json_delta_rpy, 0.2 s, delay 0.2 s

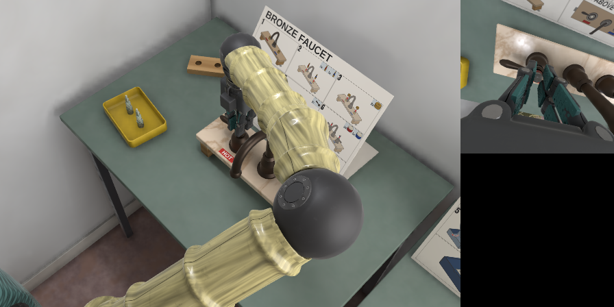R 707 -355 167, 0 0 -100, -49 -87 0, 14. Camera -13 -563 1129, 54 18 -82, 29 -96 -1

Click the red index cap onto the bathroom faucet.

{"arm": {"position": {"x": 0.0, "y": -0.7, "z": -2.3}, "grip": 0.00}}
